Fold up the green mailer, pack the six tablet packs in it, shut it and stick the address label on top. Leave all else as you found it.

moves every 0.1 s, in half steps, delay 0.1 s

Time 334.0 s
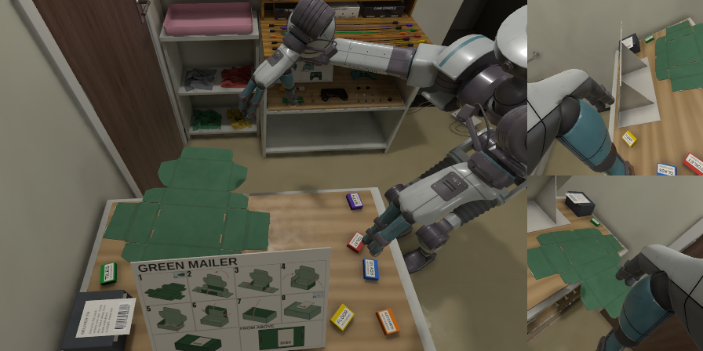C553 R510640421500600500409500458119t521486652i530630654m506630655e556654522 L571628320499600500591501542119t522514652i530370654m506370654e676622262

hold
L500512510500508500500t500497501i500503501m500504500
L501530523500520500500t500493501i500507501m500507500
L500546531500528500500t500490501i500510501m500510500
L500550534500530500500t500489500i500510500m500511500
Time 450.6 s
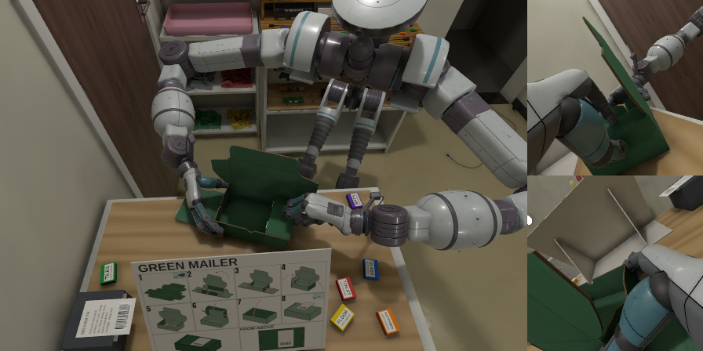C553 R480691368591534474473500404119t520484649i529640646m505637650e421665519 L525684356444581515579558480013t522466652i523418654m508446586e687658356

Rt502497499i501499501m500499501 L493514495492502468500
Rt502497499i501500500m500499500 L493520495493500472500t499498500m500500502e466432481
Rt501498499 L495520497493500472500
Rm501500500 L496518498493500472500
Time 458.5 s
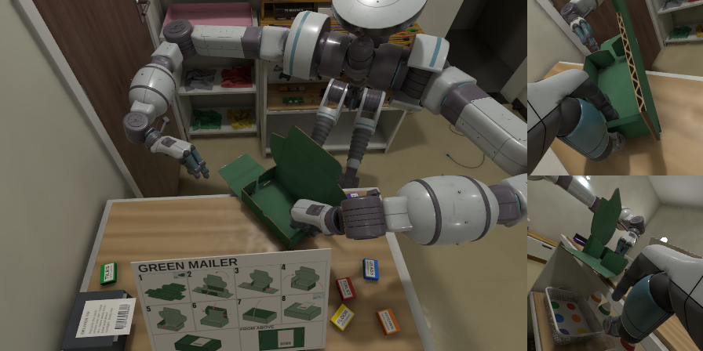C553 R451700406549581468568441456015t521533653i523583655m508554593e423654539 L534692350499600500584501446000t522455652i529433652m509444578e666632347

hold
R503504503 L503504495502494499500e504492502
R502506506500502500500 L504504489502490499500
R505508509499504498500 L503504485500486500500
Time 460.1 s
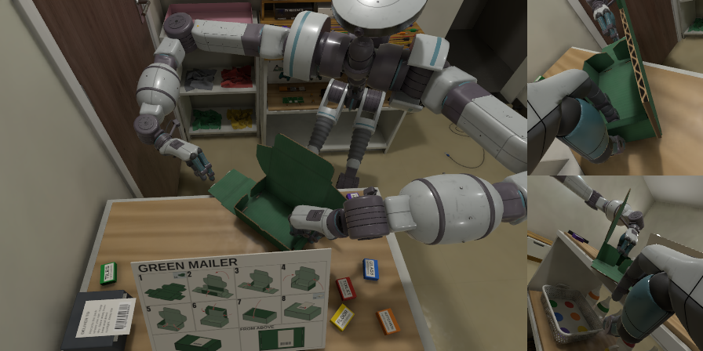C553 R456706407549580464564439453015t521533653i523583655m508554593e424650542 L534692346501600500591499458003t520461653i529431653m509444578e666629348

R507510499e502508506 L489504515499510496500t502500499i498493501m500500503
R507510499500502500500e502510506 L489504515499510496500t502502499i497490501m500500504
R506512501502504499500e503512503 L489504512500510497500t503504500i496486501m500504508
R504508499 L492510509t502509500i494482500m500501512
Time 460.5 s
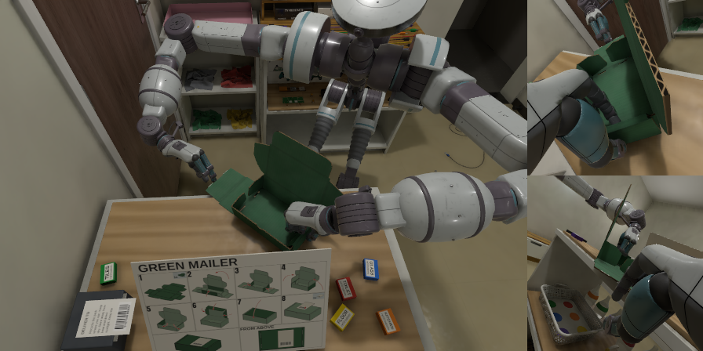C553 R457708407549579463563439452015t521533653i523583655m508554593e424652543 L531693349504600498587496452016t520468652i526418654m509445582e662628347

L498516504t503511500i494480500m500500509
L501520502500500500500t502513500i493481499m500499509
L502518499t500512500i499492500m499498510
L502514499t499509501i501496501m499499509
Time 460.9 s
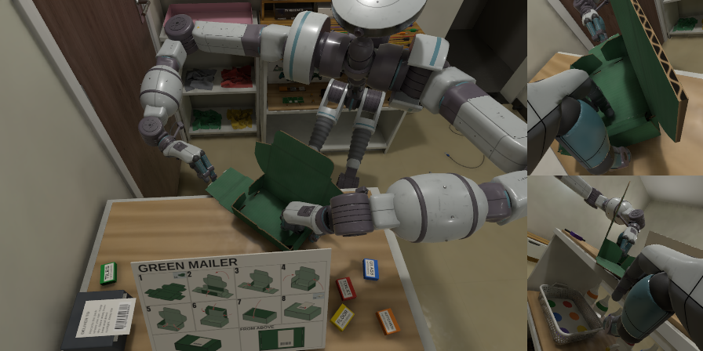C553 R458708407549579463562439451015t521533653i523583655m508554593e425652543 L531695350504600498587496451042t523483653i520396654m509445594e661629346

Lt499505501i501498501m500499506
Lm500499504
Lt499500500m500501502
Lm500502501
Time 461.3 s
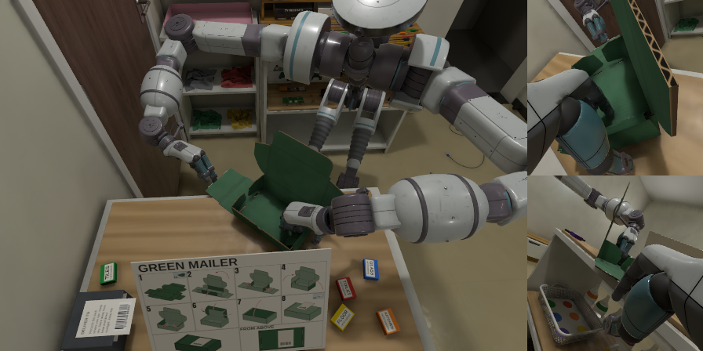C553 R458708407549579463562439451015t521533653i523583655m508554593e425652543 L531695350503600498587497451047t522488653i521396654m508444600e662629346

Lm500502499
R499476498t500503500i500496500 Li501497500m500502499
R497434500503498500500t500504500i500494500 Lm500502498
R499396493507498499500i500494500m500501500 Lm500502497
R508386481512496498500t500503501i501494500 Li501496501m500501498
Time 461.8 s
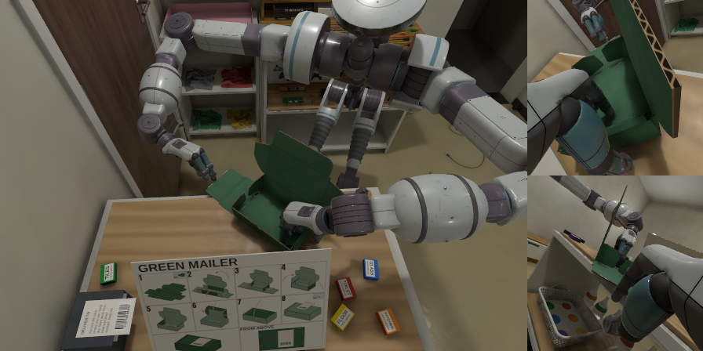C553 R457700408549580464563439451010t522536653i523579655m508554593e425648544 L531695350503600498587497451046t521487653i521397654m508445599e661629346

R521402462515494496500t500503500i501494500 Lm500501497
R533424442515494496500t500504500i501494500e492614434 Li502496501m500501496
R543440426513496497500t500505500i501494500e496640404 Li502496500m501501495
R549448418513496497500t500504500i501494500e503638378 Li502495500m501501495
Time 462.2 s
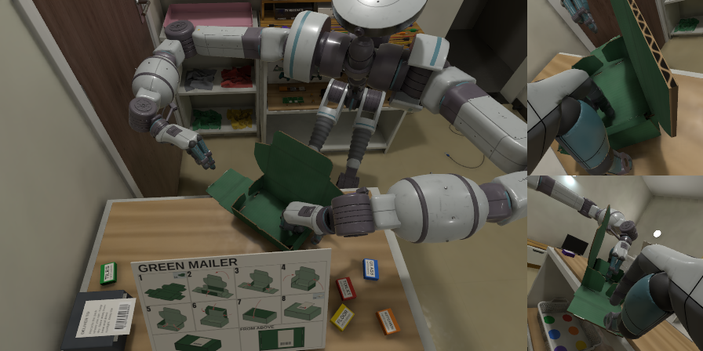C553 R462682400551582473563443447003t522540653i524572655m508555593e423666532 L531695350503600498587497451046t521487653i521396655m508445597e662630346

R554452414514496499500t500505500i501494500e508616362 Lm501501494
R557454412514496499500t500505500i500496500e508576356 Li501495500m500501495
R560458409514496499500t500505500e506538360
R566466407514496499500t500505500 Li501495500
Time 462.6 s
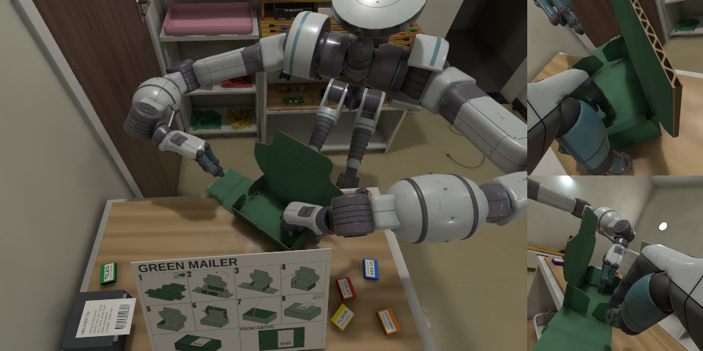C553 R473672383553583483564448444000t522546653i525565655m508555593e425683504 L531695350503600498587497451047t521487653i522396655m509445591e661629346

R571480407513496497500t500505500
R577492411513496497500t500504499i501496499
R578502412513496497500i500497499m500500497e525506389 Li500495500m500502499
R579508414514498499500t500502499i500499500m500500498
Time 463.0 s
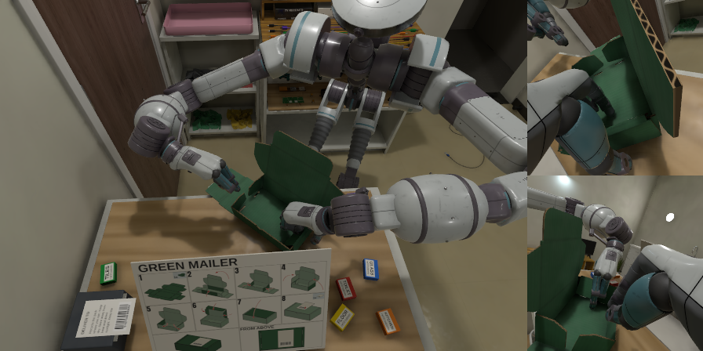C553 R487668366555583494566453441000t522548654i525564655m508555593e429686478 L531695350503600498587497451047t521487653i522396655m509445591e661629346

R581510413514498499500t500503499i500498500m500499498
R581512413512498498500t500504499 Lm500502500
R581514415506498498500t500504499i501496499m500500498e540502407 Li500494499
R584522426502500499500i500497499m500500498 Lm500502501
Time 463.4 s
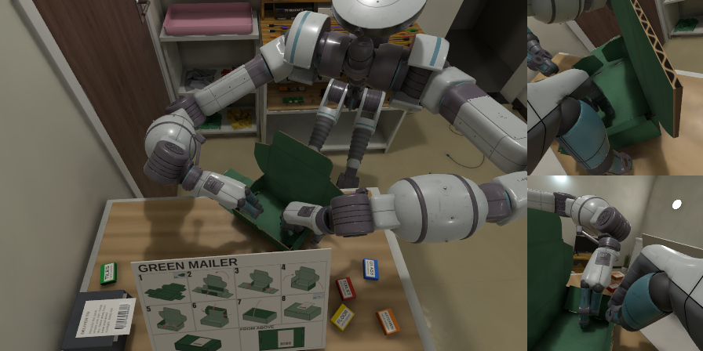C553 R504669349556583504567458439000t521548654i525564655m508554590e437686457 L531695350503600498587497451046t521487653i522396655m508445591e661629346

R585530440
R579538461t500503499i500499500
R562536478t500502499i500501500
R534524490t500503499i500499500m500500501 Li500497501m500501502
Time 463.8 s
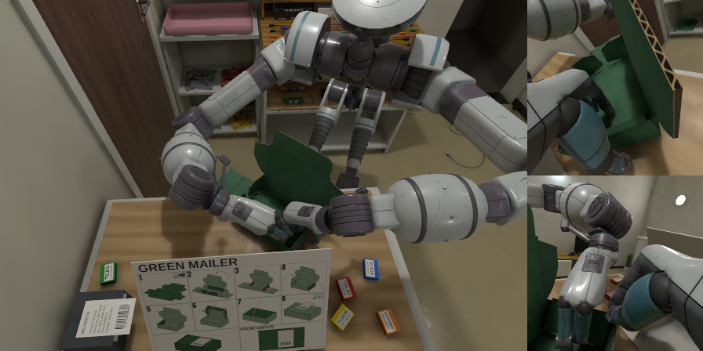C553 R520674338556583505567458439000t521548653i525565655m508554589e444689447 L531695350503600498587496451047t521487653i522393654m508446592e661629346

Rt500503499i501497499m500500499 Li500498501
Rt500503499i501496499m500500498
R498504501 Li500498500
Rm500500498 Li500499500
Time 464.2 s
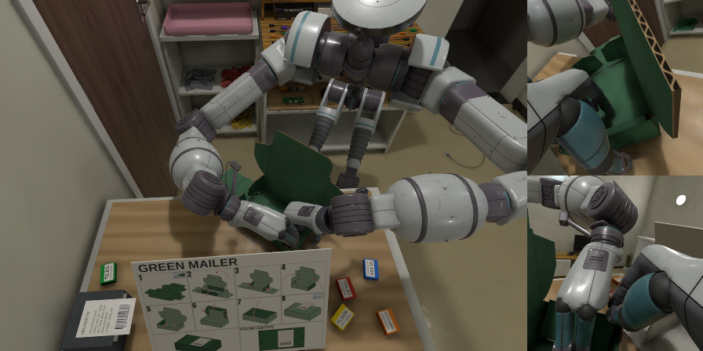C553 R523676338556583504567458438000t521548653i525565655m508554587e444690447 L531695350503600498587496451047t521487653i521394655m508447592e661629346

R499512498
R497524500e496504508
R497532500 Lm500500502
R497528500 Li500499500
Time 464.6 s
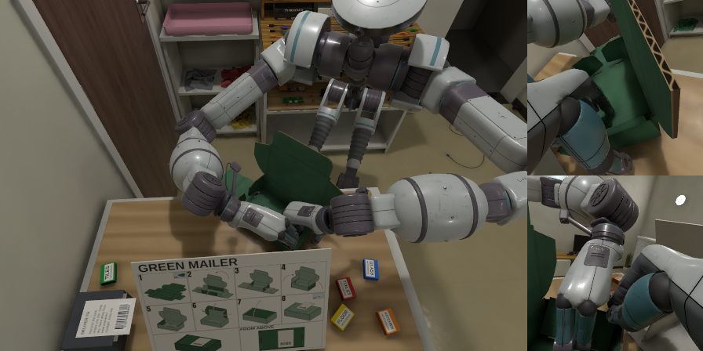C553 R523679338556583503566458438000t521548653i525565655m508554586e443691448 L531695350503600498587496451047t521487653i521394655m508447592e661629346

R499524498 Li501500500
R499522498i501493498 Li500501500
R499524498 Li500501500
hold
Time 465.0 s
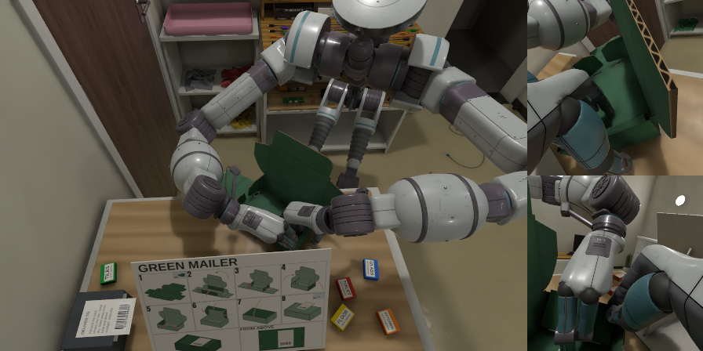C553 R522682338557582503566457439000t521548653i526566656m508554586e444693449 L531695350503600498587496451047t521487653i521394654m508446594e661629346

hold
Rt501504499i501491497 Li501501500m501500500
L502506496500502497500t500499500i501503500m500500499
L496486495502510499500i501502500
L493464498501514502500t500495500i501506501m500500497
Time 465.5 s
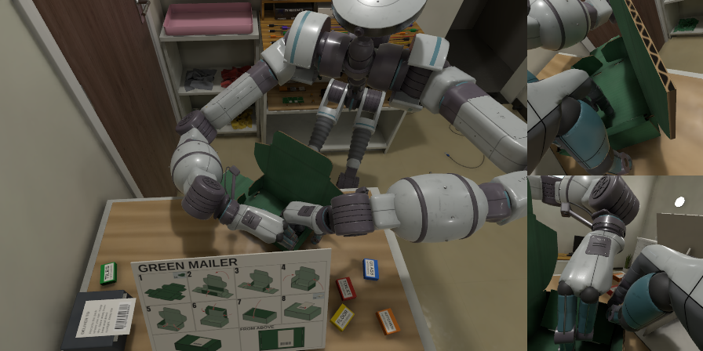C553 R522682338557582503566456439000t521549653i526566656m508554586e444693449 L531695350503600498586496450046t521487653i521395654m509446594e661630346

L494452499504510505500t501491499i501509500m500501496e498488501
R502522499 L503458500505504506500m500501496
Rt500505499i501488496 L510476497505502506500t501489499i501510499m500500496
L519494492505500506500t499501501i499500500m500499503
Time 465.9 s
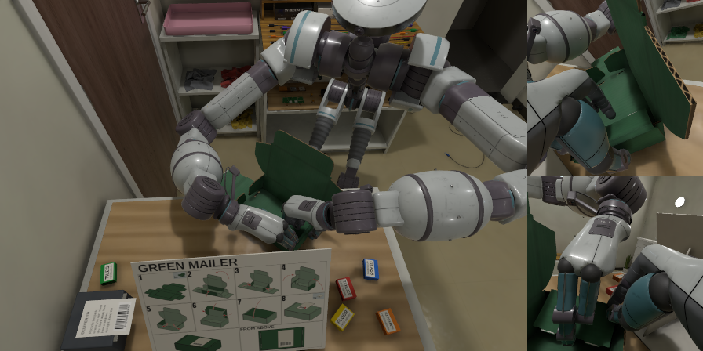C553 R522682338557582502566456439000t522550653i526567656m508554586e444693449 L531686350500600500583500445033t522479653i522404654m509447589e662629347

L520506489504500505500t499500501i499501500
L520512489503500503500t500499500i500502500
L516516492t501493499i501508499m500500498
L515518490t500499500i500501500m500500501
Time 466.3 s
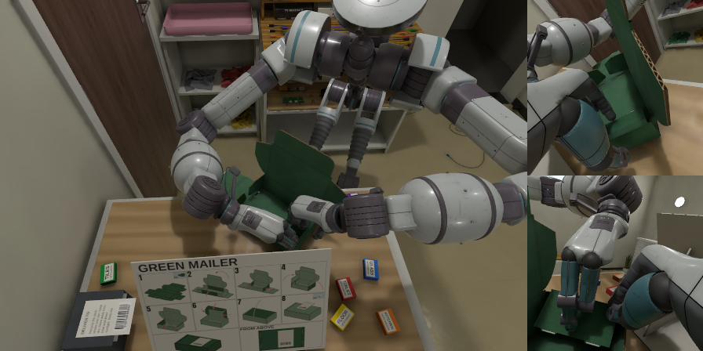C553 R522682338557582503566456439000t521550653i525567656m508554586e444693449 L534687349497600502583504444029t521476653i522407654m509446592e667632347

L512518493t500498500i500498500
L509518492t500501500i500501500m500500502
L506516495t500496500i500506500m500500498
Li501508500m500501496
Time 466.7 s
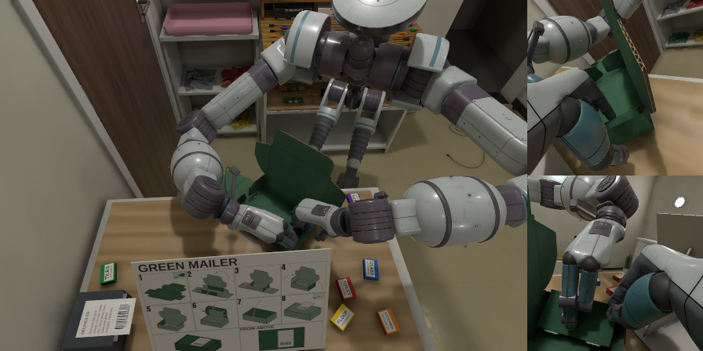C553 R522681338557582502566456439000t521551653i525567656m508554586e444693449 L536689348496600502583504444028t522474653i521405654m509446593e669633348

L500512497
L500512497499500496500m500500496e497488500
Rt501502499i501491497m500500499 L499512498498500494500m500500497e492482499
L499512498496500493500m500500497e487488497
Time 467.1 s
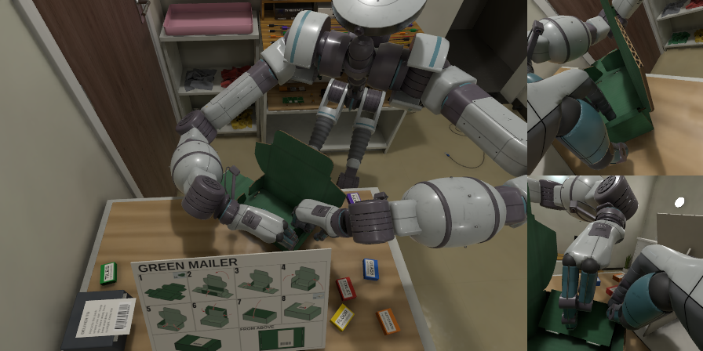C553 R522681338557582503566456439000t521550653i525567656m508554586e444693449 L536689349497600502583504445024t522471653i522407654m509446587e668632348

L497514500m500499497
L497516500499502496500
R502524496 L497512500499508498500
R500526497 L497512503499514498500
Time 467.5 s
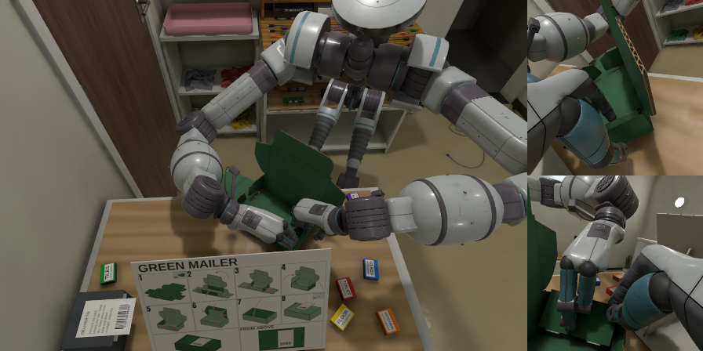C553 R522681338557582502566456439000t521550653i525567656m508554585e444693449 L536690349499600501583502444023t522471653i522409654m509445584e666632347

L498510501500512497500
L499508498500506497500
Lm500500501
hold
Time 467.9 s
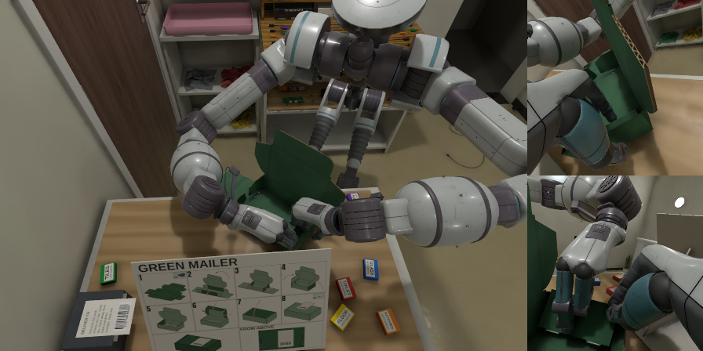C553 R522681338557582502566456439000t521550653i525567656m508554585e444693449 L535690350499600501579501439023t522471653i522410654m509445584e665633347

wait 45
R502528496 L502510496
R502530496 L502516496
R500532497 L502522496
hold
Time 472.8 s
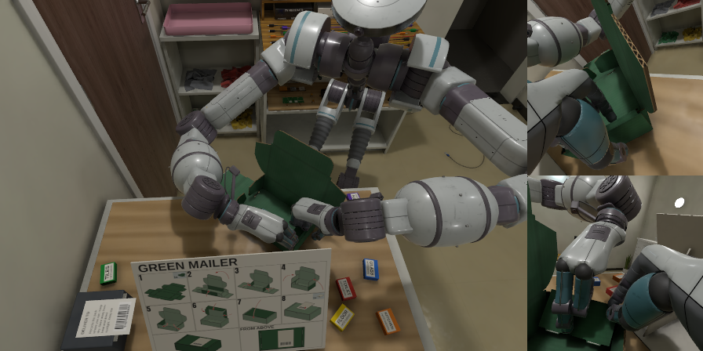C553 R522681338557582502566455439000t521550653i525567656m508554585e444693449 L535691350499600501579501439023t522471653i522410654m509445585e665633347

R502532496 L501516494
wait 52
L501510494
L501506494m500500502
Lm500500503
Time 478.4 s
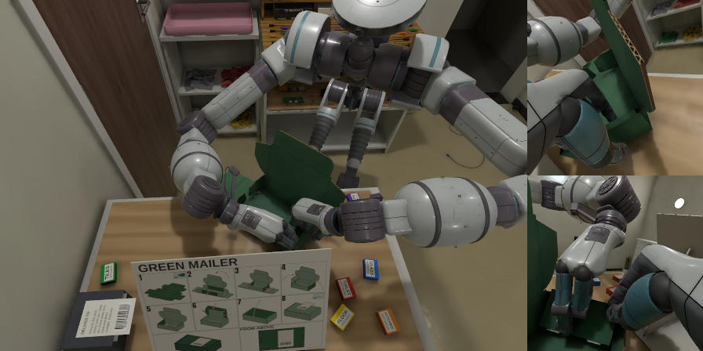C553 R522682338558582502566455439000t521550653i525568656m508554585e444693449 L535691350499600501579502439023t522471653i522410654m509445585e665633347

hold
hold
L501508494m500500502
hold
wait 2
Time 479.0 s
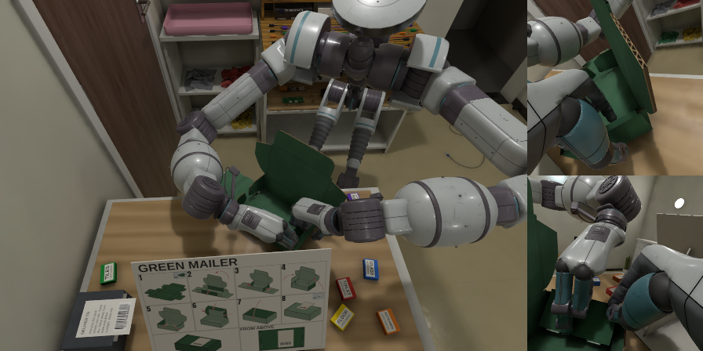C553 R522682338558582502566455439000t521551653i525568656m508554585e444693449 L535691350499600501579501439023t522471653i522410654m509445587e665633347

Lm500500501
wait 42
L501512494
L501516494e497496500
hold
hold
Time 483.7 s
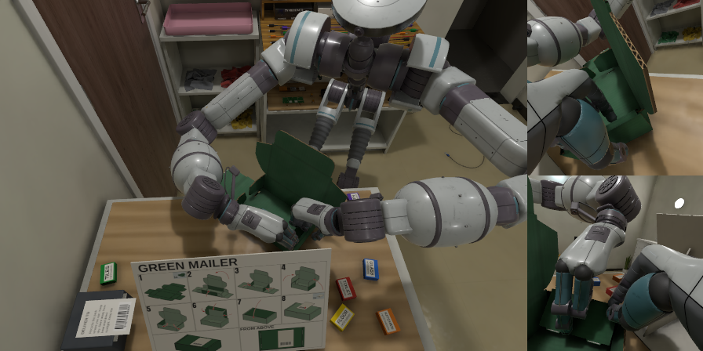C553 R522682338558582502566455439000t521551652i525568656m508554585e444693449 L535691350499600501579501439022t522471653i522410654m509445586e665632347

hold
Rt500504499i501487496m500500501
Ri502486496m501501498
Rt500501500i501489497
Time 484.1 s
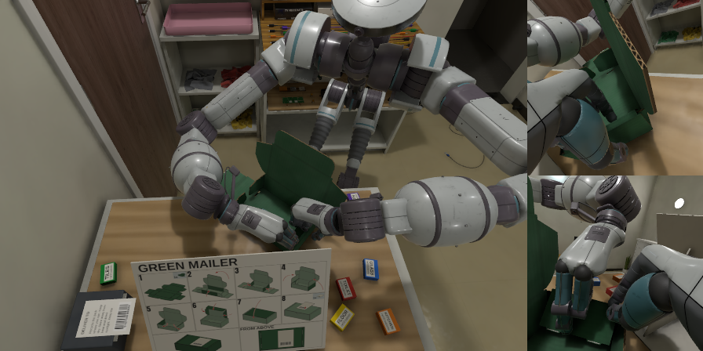C553 R522682338558582502566455439000t521551652i525568656m508554585e444693449 L535691350499600500579501439022t522471653i522410654m509445586e665632347

Rm500500499
hold
Rm500500501
Rm500500501
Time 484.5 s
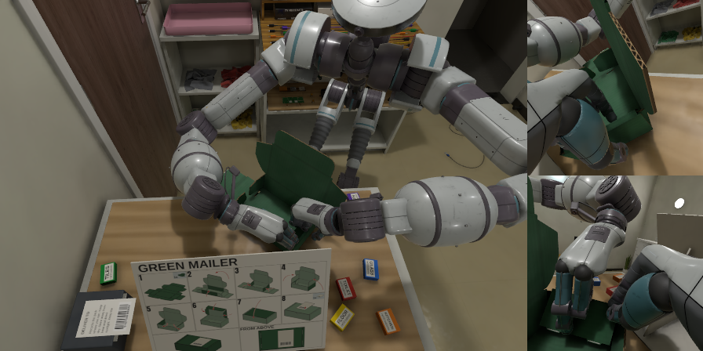C553 R522682338558582502566455439000t521550653i525568656m509555585e444693449 L535691350499600500579501439022t522471653i522410654m509445586e665632347

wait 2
L504508492i500502500m500500503
L508502488t500502500i500501500m500501505
L513502487t500503500i500501500m500501505
Rt501506498i502485495 L516504484m500500504
Rt502510497i503479493m500500498 L513508484m500499504
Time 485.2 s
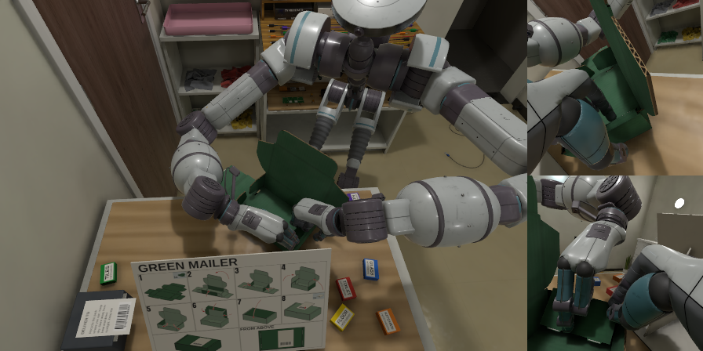C553 R522682338558582502566455439000t521551653i525570656m509555585e444694449 L537690349499600500579501439026t522473653i522406655m509446590e666632347

Rm500500497 L511512485i501507500
R499528498t501504499i503481494m500500496 L508512488m500500503
Rt500498500i501487496m500500496 Li501509499
Rm500500499 Li500510499m499501503
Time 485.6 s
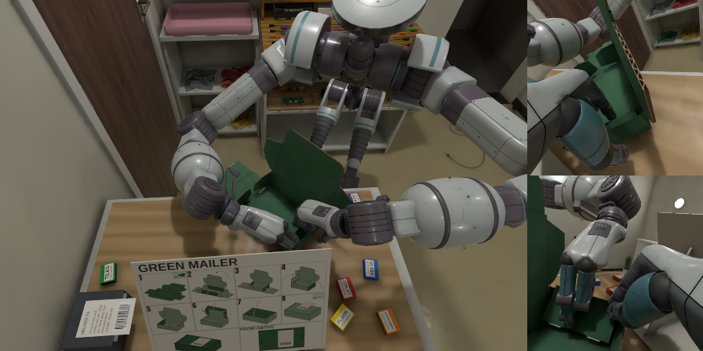C553 R522682338558582502565455439000t522554652i525570656m509555581e444694449 L538690348499600500579501438028t522473653i522405655m509445592e667633347

Rm500500502 Li500511498
Rm500500504 Li500510498
Ri502488497 Li501511498m500501502
Rt501505499i503484495m500500502
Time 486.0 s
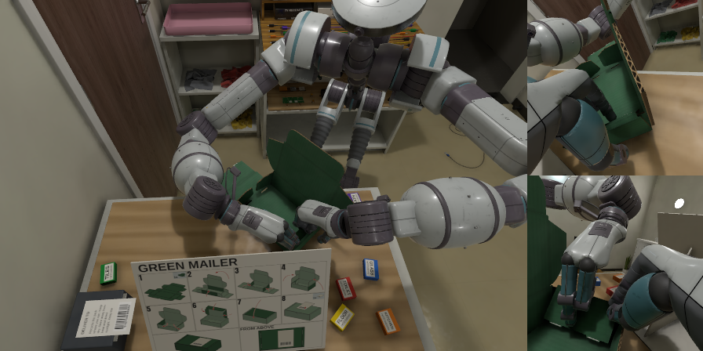C553 R523682338558582502566455439000t521552652i524569656m509555583e444694449 L538690348499600500579501438026t522473653i522408655m508445593e667633347

Rt502511497i504478493m500501500 L502514493i500504499m500501501
Rt502519492i505468487m500500499 L496508498t500498500
R500526500t501512495i503474490m500500496 L491504502t500495499i501506499m500500498
R500520500t500504498i501482494m500500496 L484504500502502499500m500500497
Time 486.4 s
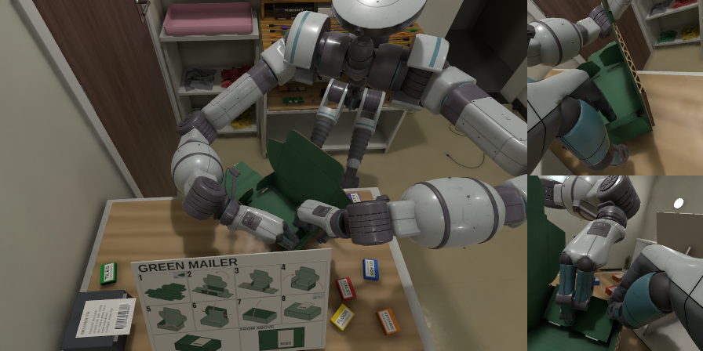C553 R522682338558582502565455439000t522555651i526568656m509555583e444694449 L538690348499600500579501439025t522473653i522409654m508446592e667632347

R502512499t500496500i500490497m500500496 L481504495502504499500
R502500499i500491497m500501499 L481504492500508500500t500498500i500504500m500500498
R497486500t500498500i501492498m500500501 L486504493500508500500t500498500i500503500e481500495
R474460503504502502500t500491501i500502500m500500504 Li500503500e487496497
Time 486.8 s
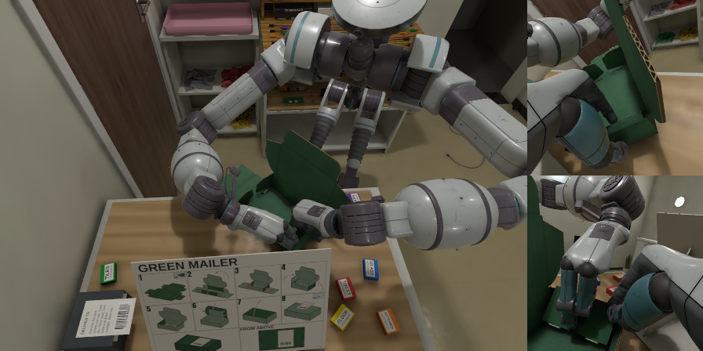C553 R522681338557582503566457439000t521550652i525566656m509555579e444692449 L535690348499600501577501436018t522468652i523414654m508446589e662633346

R449438511506506498500t500477502i497521502m500498509 L497500500t500498500i500503500
R438440522510516490500t501472501i496533500m500498510 L500500503500496500500t500498500i500503500
R441462533514524483500t500476500i497525500m500500509e462490565 L499500508500490500500t500497500i500503500
R445484543518528480500i498516498m500500503e459498586 L500502510500486500500t500495499i500504499
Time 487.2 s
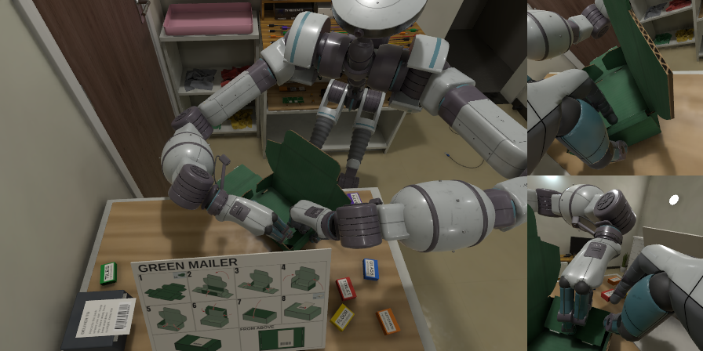C553 R513671341560580503560457432025t521526653i523590656m509553589e438688455 L534690348499600501577501436016t521468652i523416654m508446589e663632346

R447492549518528480500i499506499m500501502e461502594 L500502513500486500500t501494499i501505499m500500499
R449498555518528480500e465504602 L499502514500486500500t502493499i501506499
R448498553516530479500e466500603 L497500513500488500500t502492499i501506499m500500498
R448498553516530479500m500500501e468494606 L497500513500488500500t502492499i501507499
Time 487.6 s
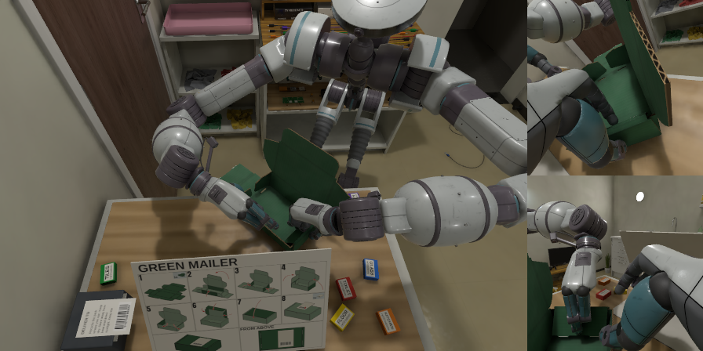C553 R503668350570571499539460417039t521517653i521599655m509554592e431688475 L534690350500600501583501444013t521466652i523418654m508446588e665630347

R448498553518528478500t501501500i500499499e473488605 L499502511500486500500t502491498i501508498m500499498
R448498553518528480500 L499500511500486500500t502490498i501510498
R448502553518528480500 L499500511500486500500t502489498i501510498m500500497
R451508553518528480500 L497500513500486500500t502488497i501511497m500500497
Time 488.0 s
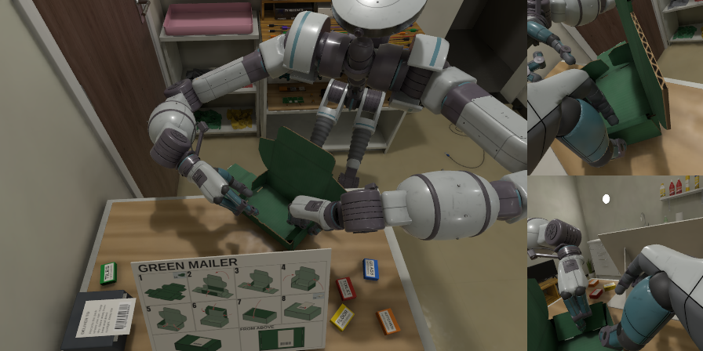C553 R493667361579561491516466407038t522517653i521598654m509554593e425684496 L534690352500600501587501451011t521463652i524419654m508445585e667629348

R450512552516528479500 L497500513500486500500t502491498i501509498m501500496
R450518552518528480500 L496500514500488500500t501494499i500506499m501500497
R450524552518528480500 L496500514500488500500t501497499i500504499m500499497
R450530549518528480500e494434603 L497500513500486500500t502498500i500502500m500499499
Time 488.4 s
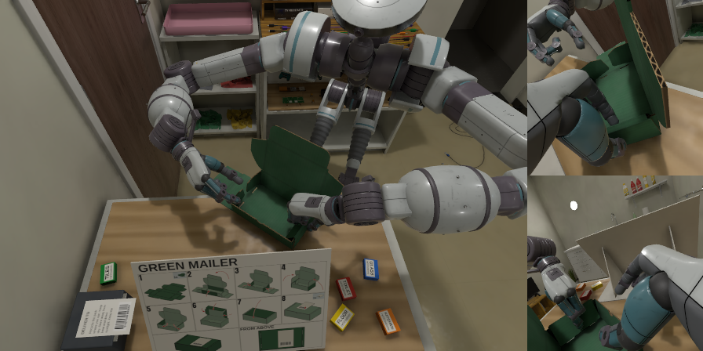C553 R483669371584551481493477403038t522518653i521598654m509554593e423676518 L533690355500600501591501459011t521463653i523419654m509445581e668627348

R451532548516528479500 L497500513500486500500t502499500i500501500m500500501
R456538544518528480500 Lt502499500i499500500m500501504e503484503
R461546540518528480500 Lt502499500m500501505
R473562527514524483500 L500502500t501499500i500499500m500500505
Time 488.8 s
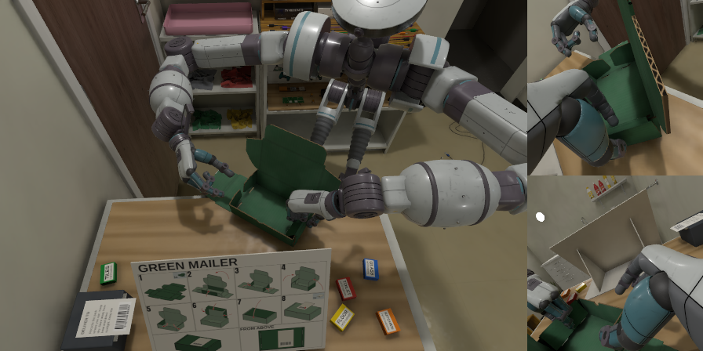C553 R474676380586542470471491405038t522518653i521598654m509554593e423661536 L533690357499600501594501466013t521465653i523419655m509445583e669624349

R487572516513520487500 Lm500500504
R497554505509512492500 Lt501499500m500500504
R498524501
R500504500500500500500 Lm500500502
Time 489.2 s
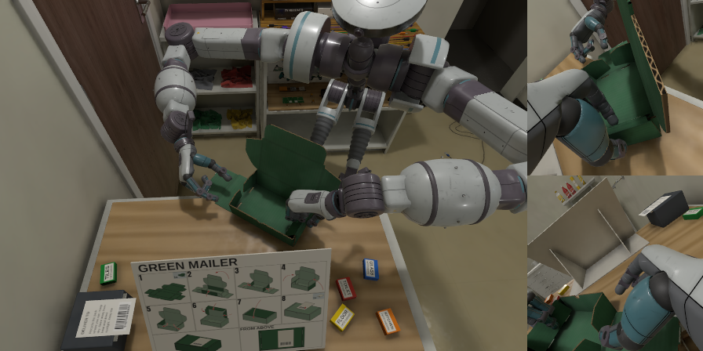C553 R471687382585537463460501409038t522518653i521598654m509554593e424658540 L533690357499600501594501466014t522466653i523417655m509446588e669624349

Lm499500502
R500500500 Lt500499500
hold
Rt500498501i500504500m500500501 Lt501500500m500500501
Rt499484501i501520497m499503512
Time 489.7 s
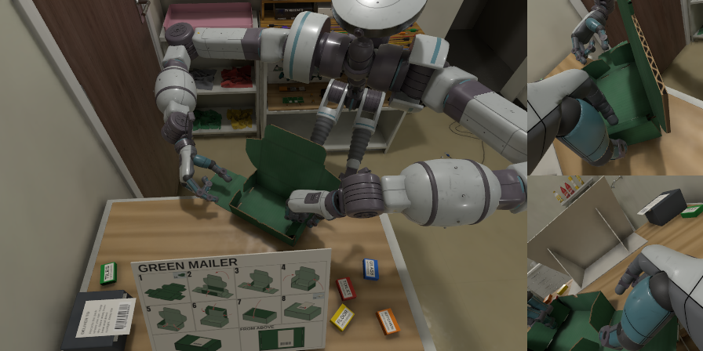C553 R471687382585537463460500408038t522518653i521598654m509554593e424658540 L533690357499600501594501466014t521466653i523417655m508446590e669624349

Rt499465497i503536492m497533540
Rt499450484i507551480m497573542
Rt498458480i507537482m498594523 Lt500499500
Rt500473481i505520488m500572499
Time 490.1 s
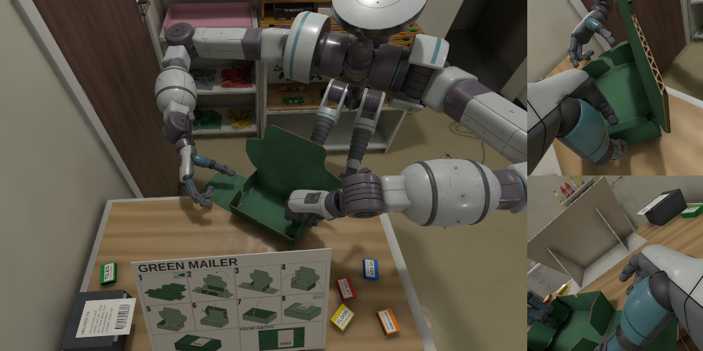C553 R471687382585537463460500408119t520467642i528650638m505623641e424658540 L533690357499600501594501466014t522466653i523417655m508446591e669624349

Rt501489490i502510493
Rt502496495m500513494
Rt501498497
Rm500502499
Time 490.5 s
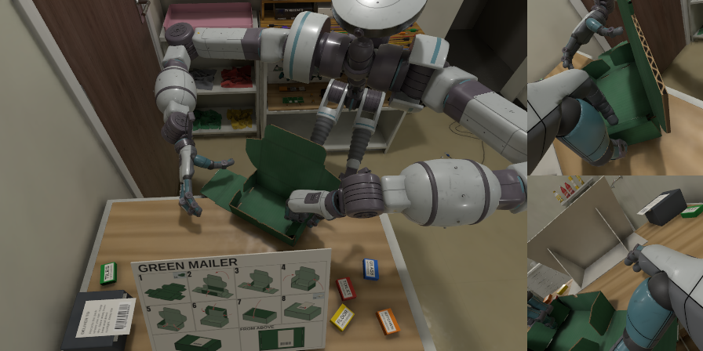C553 R471687382585537463460500408119t521456631i529660631m506659632e424658540 L533690357499600501594501466014t522466653i523417655m508446591e669624349

R508502501501502502500
R529508504503504503500
R549514509502504506500
R560518513502504506500
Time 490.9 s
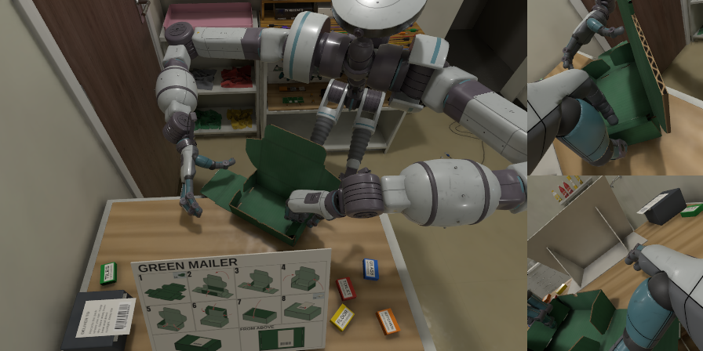C553 R475688383584539462458501409119t521455630i530660631m506660632e424656540 L533690357499600501594501466014t522466653i523417655m508446591e669624349

R559518509502504506500
R554520500504504505500
R549520493504504505500
R545522486502504506500
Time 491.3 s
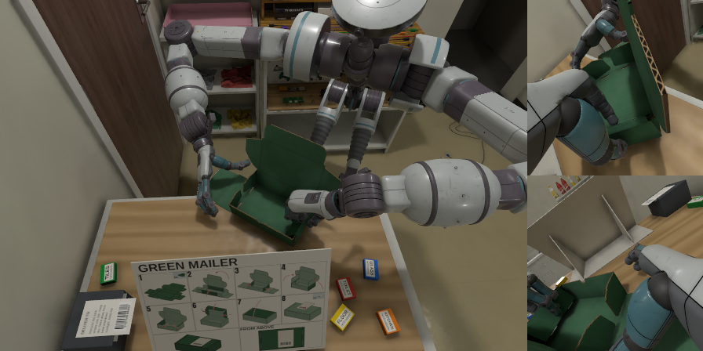C553 R486692384581543460456501410119t521455630i530660631m506660632e423657538 L533690357499600501594501466014t522466653i523417655m508446591e669624349

R543522483501504504500t500502501i500497502m500498501
R527512486500504503500t500501501i500498501m500499500
R508502494t500505504i500495503m500498501
R496496501t500503502i500498503m500498503
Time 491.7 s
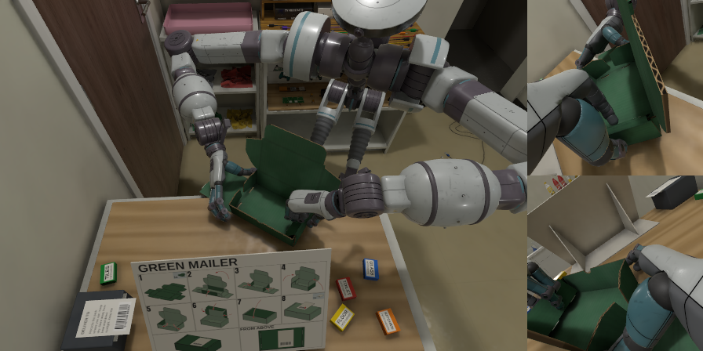C553 R493695381579545458453500412119t521457631i529658632m506659632e423664534 L533690357499600501594501466014t522466653i523417655m508446591e669624349

R495494504t500505504i500497504m500496505
R494496502t500504505i500497504m500496505
R496496501t500504505i501494505m500495505
R496496501t500503504i501494505m500494505
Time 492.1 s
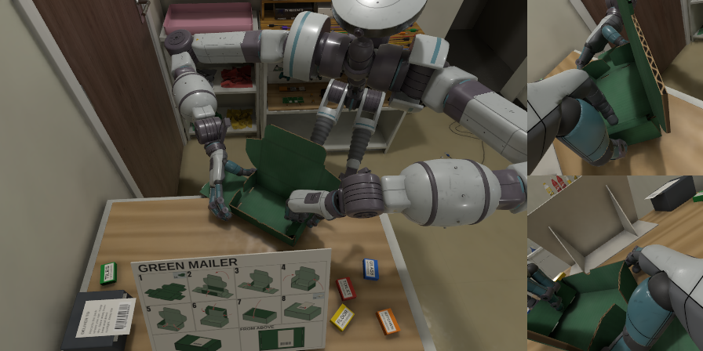C553 R492694381579545458453500412119t521463637i529654637m506655637e423662535 L533690357499600501594501466014t522466653i523417655m508446591e669624349

R497496503t500504503i500494505m500494505
R497496503i500495504m500494504 Lm500500501
R497496503t500504502i500494504m500495504
R496496501t500506504i500494504m500495504
